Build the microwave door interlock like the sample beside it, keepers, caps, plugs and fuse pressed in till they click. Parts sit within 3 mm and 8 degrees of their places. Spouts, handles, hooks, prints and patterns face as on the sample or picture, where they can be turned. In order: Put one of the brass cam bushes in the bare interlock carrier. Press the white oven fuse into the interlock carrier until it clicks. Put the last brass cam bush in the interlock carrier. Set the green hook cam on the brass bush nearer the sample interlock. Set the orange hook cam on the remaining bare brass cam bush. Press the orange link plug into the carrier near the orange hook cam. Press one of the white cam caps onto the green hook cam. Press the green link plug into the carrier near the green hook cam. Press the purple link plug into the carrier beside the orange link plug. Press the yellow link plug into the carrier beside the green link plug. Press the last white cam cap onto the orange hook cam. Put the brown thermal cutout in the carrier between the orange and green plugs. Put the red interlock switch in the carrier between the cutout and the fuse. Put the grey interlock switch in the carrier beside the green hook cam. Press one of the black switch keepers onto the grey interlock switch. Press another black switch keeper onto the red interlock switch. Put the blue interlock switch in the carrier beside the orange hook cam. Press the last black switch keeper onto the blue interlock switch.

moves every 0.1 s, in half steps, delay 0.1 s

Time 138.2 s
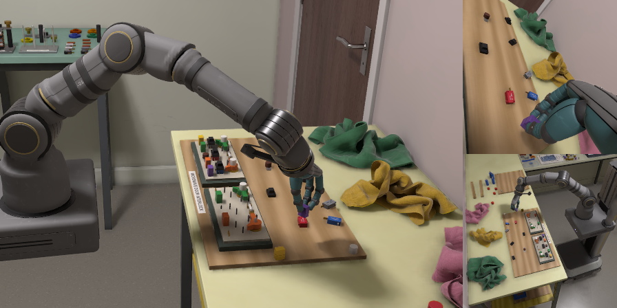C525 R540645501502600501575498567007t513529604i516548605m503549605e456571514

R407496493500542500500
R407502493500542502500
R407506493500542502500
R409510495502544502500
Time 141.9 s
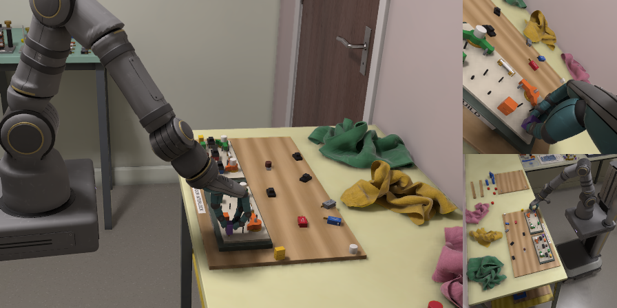C525 R508656499503600500599497514006t512529604i516548605m503549605e431555516

R500508498
hold
hold
R500512500t502521491i500485494m501494497
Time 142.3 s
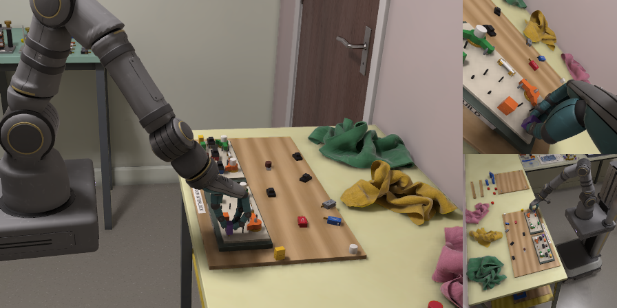C525 R508656499503600500599496514006t512529604i516548605m503549605e431555516

R500516500t504529485i500480490m501491495
R500520498t504530485i500479490m501490495
R500520498i500478489
R500522498
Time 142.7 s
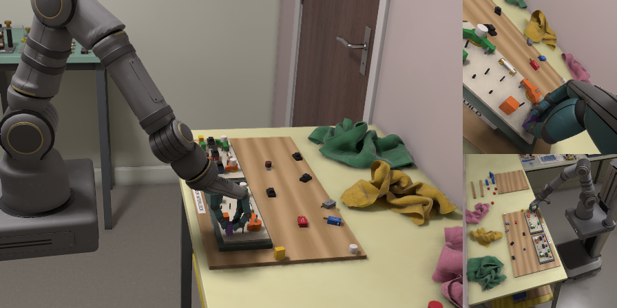C525 R508657499504600500599496514006t512530604i518548605m504549604e432556516

R500524498t505530484m500491496
hold
hold
R502514502
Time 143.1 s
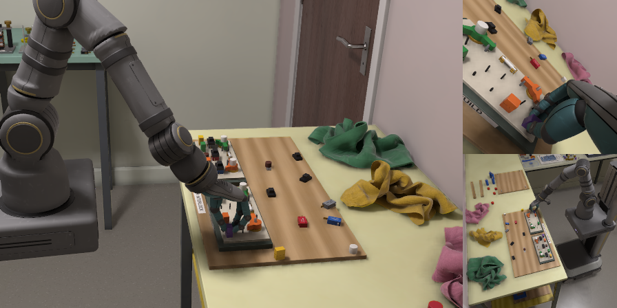C525 R508658499504600500599496514006t512530604i518548605m504550604e432556516

R502508502
R502504502
R502502502
R502502502
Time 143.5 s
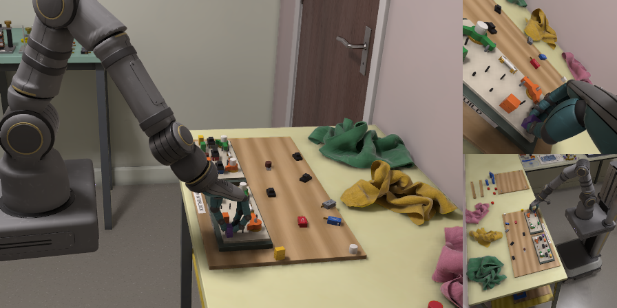C525 R508658499503600500599497514006t512530604i518547605m504550604e432556516

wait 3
Rt502516494i499489496m500495498
Rt500501500i500499500m500499500
Rt500499500i500501500m500501500
Rt500499500i500502500m500502500
R500502500t500499500i500502500m500503500
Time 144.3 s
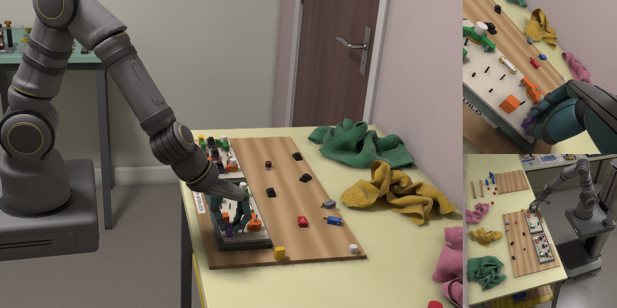C525 R508658499503600500599497514010t511527604i518549606m504551605e432556516

Rt501498500i500503500m500503500
Rt501495500i500506500m500505501
Rm500503501
R502500500t501497500
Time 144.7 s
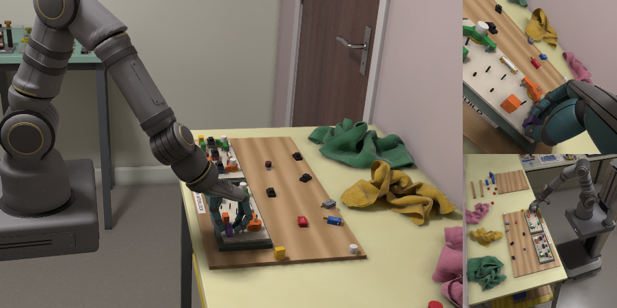C525 R508658499503600500599497514017t512524604i518554606m504555605e432556516

hold
hold
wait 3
R500488500500502500500
R500470500500504500500
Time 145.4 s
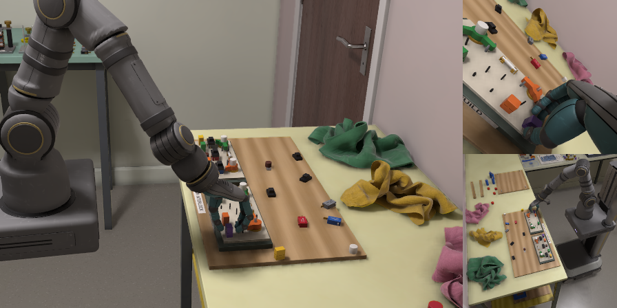C525 R508658499503600500599497514021t513522604i518556606m504556605e432556516

R504458498500514500500
R508460495500528502500
R513468493500540502500
R521474490500546502500
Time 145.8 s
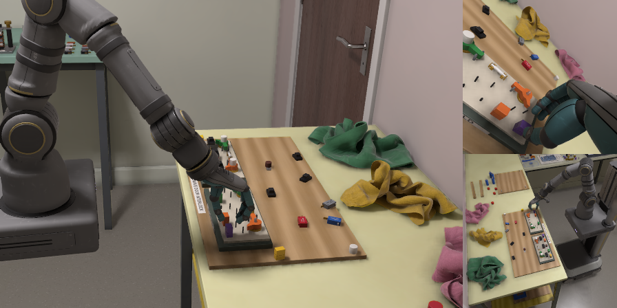C525 R509651499502600500600498500021t513522604i518556606m504556605e426554516

R531480485500546500500
R536486482500546500500
R538492480500548500500
R538494480500548500500e545528586
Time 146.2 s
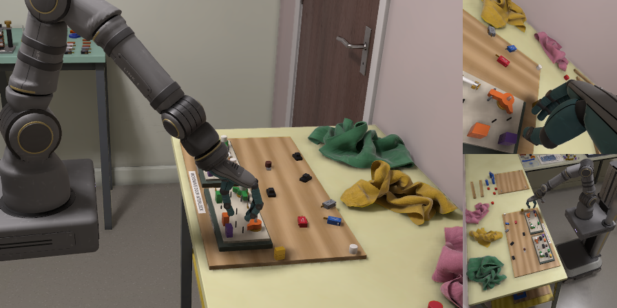C525 R514648496502600500596498472021t513522604i518556606m504556605e429555522

R540496480500548500500e550538595
R540496480500548500500
R540498480500548500500
R538502480500546500500
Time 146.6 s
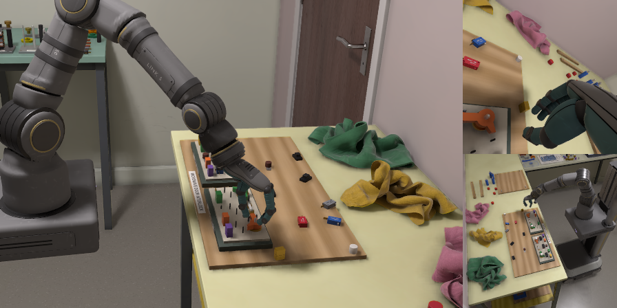C525 R521648492501600500584499445021t513522604i518556606m504556605e438563539

R536506482500546500500
R532510483500546500500
R531512485500546500500
R527516485500548500500
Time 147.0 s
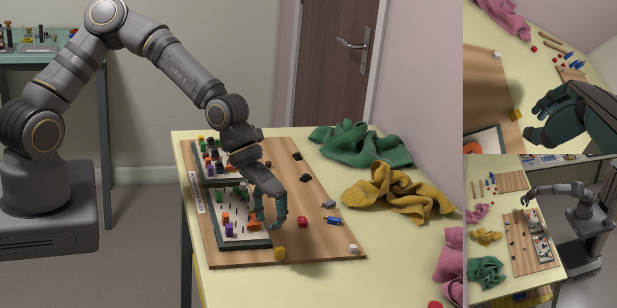C525 R527649489501600500565499424021t513522604i518556606m504556605e448576550

R521520488500548500500
R513522491500548500500
R507526493500538500500
R504534496500526500500
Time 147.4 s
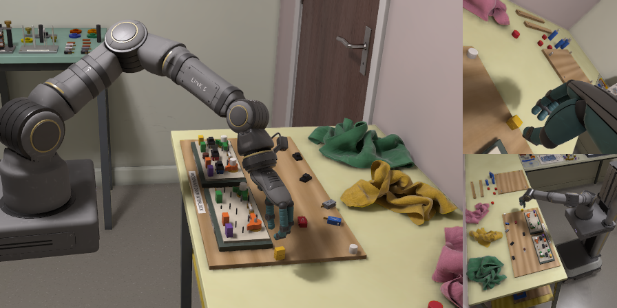C525 R530653488500600500541499409021t513522604i518556606m504556605e454588555

R502534498
hold
hold
hold
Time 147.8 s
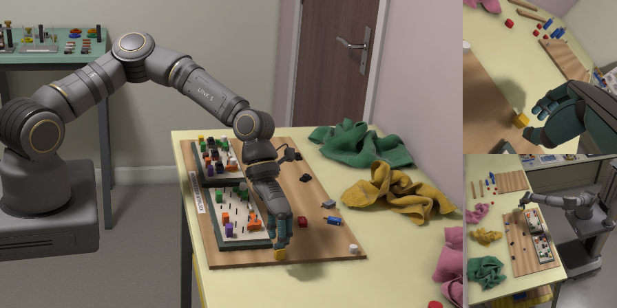C525 R530657487500600500536500407021t513522604i518556606m504556605e456592555

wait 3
R500500498
hold
hold
R508504499502504500500
R516510498502506500500
R516516498500506500500
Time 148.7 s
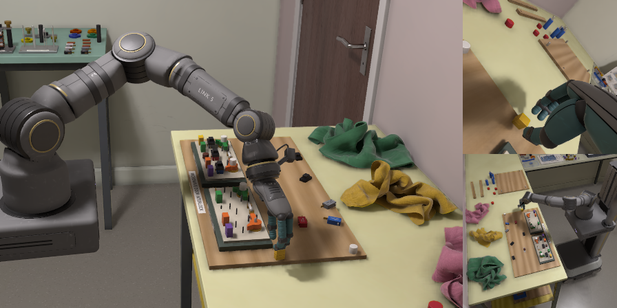C525 R532658487500600500535500406021t513522604i518556606m504556605e457593555

R508518499
R502518500
R500516500
R500512498
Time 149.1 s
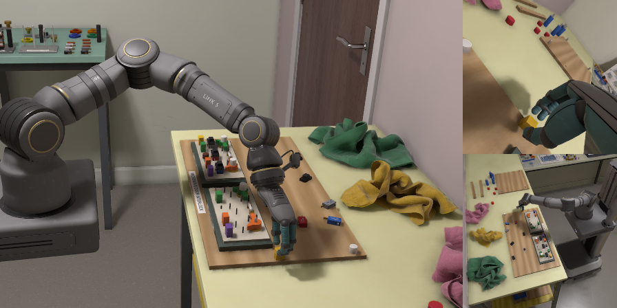C525 R533661487500600500533500406021t513522604i518556606m504556605e459595555

hold
hold
hold
Rt500503500i500496500m499497500
Rt500505500i500494500m499495500
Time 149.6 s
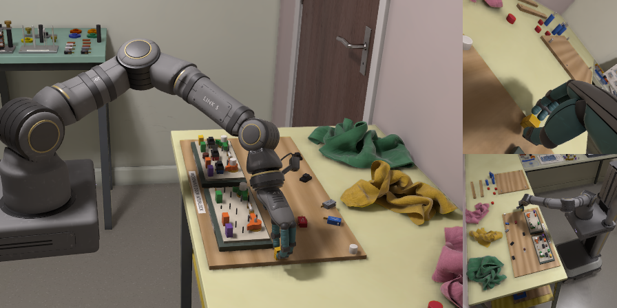C525 R533662487500600500533500406020t513523604i518555606m504555606e459595555

Ri500494500m500494500
Rt500504500i500493500m500494500
Rt500504500i500494499m500494499
Rt500499500i500496499m500494499
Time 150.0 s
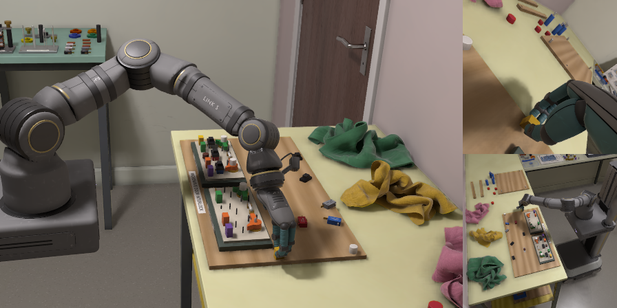C525 R533662487500600500533500406009t513526605i518548606m503549606e459595555

Rt500505498i500496498m500499499
Rt501513495i499493497m500498498
Rt502521493i499489496m500496498
Ri499488495m501494497
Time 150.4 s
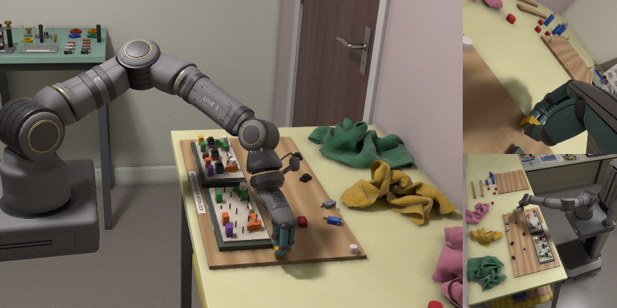C525 R533662487500600500534500406007t513528604i517547605m503548605e459595555

hold
Rt502517494
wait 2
R500496500
R500488500
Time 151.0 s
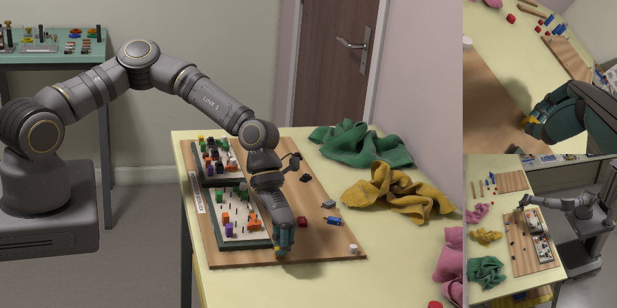C525 R533662487500600500534500406007t513528604i517547605m504548605e459595555

R500472500
R500454500
R498436504500492500500
R493426513500484500500e472458505
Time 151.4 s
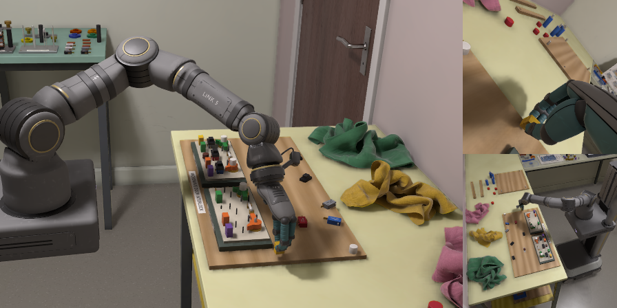C525 R532656487500600500534500406007t513528604i517547605m504548605e457592554

R481436532500472500500e453448515
R469456551500462500500e436442521
R462476564500456500500
R459486570500454500500
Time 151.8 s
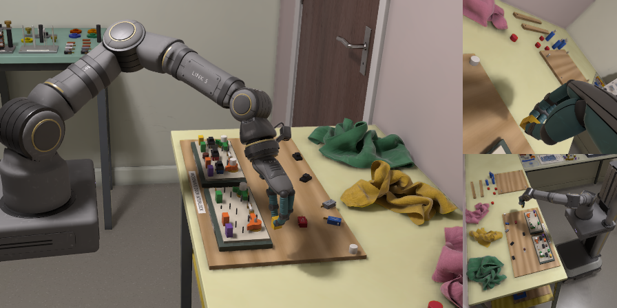C525 R529646494501600500550499413007t513528604i517547605m504548605e447582557

R459494570498454500500
R457498571498454500500
R457500571500454500500
R457500571500454500500
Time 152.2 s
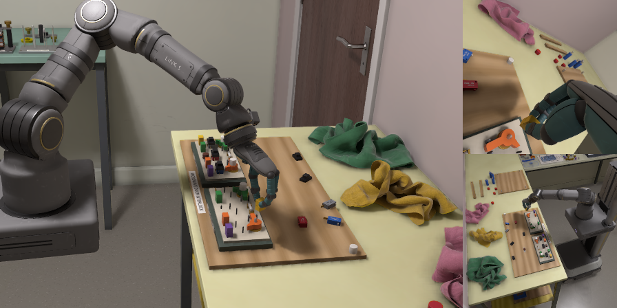C525 R521645507501600499572498431007t513528604i517547605m504548605e433571557

R459500570500456500500
R459500572500456500500
R459500572500454500500
R459500570500454500500
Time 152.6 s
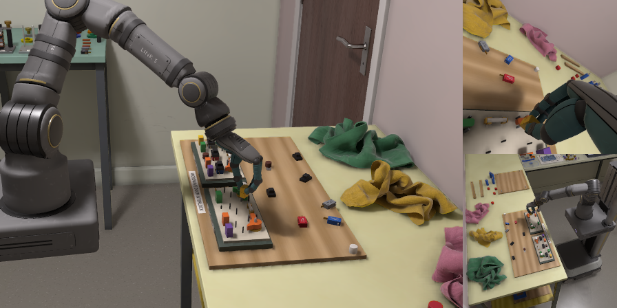C525 R514645520502600499589498454007t513528604i517547605m504548605e420563551

R459502570500454500500
R459506570500454500500
R461510568500454500500
R464514562500454500500
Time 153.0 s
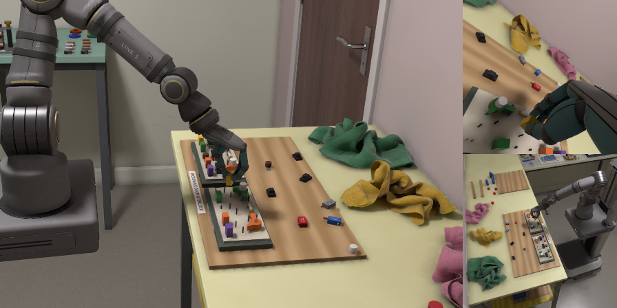C525 R506645532503600499598497481007t513528604i517547605m504548605e412557542

R471520551500454500500
R478528540500458500500
R486534523500468500500
R493536511502480502500
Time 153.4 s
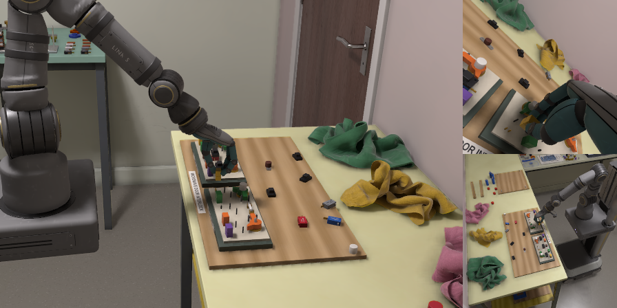C525 R501649541503600500600497508007t513528604i517547605m504548605e414554530

R498526504502490500500
R502514500
R502504500500498500500
hold
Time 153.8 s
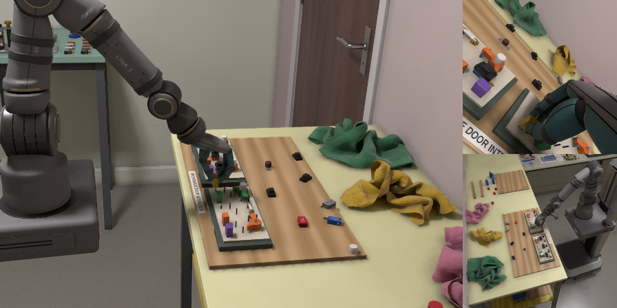C525 R500654542503600500599497514007t513528604i517547605m504548605e418554526

hold
hold
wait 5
R502502500500502500500
R502506500500506500500
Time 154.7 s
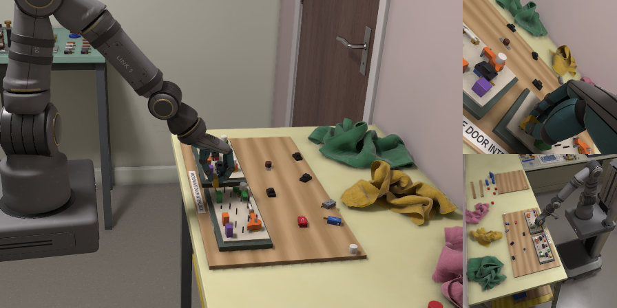C525 R501654542503600500599497515007t513528604i517547605m504548605e418554526

R502510500
R502510500
R502508498
R502508498t503518493
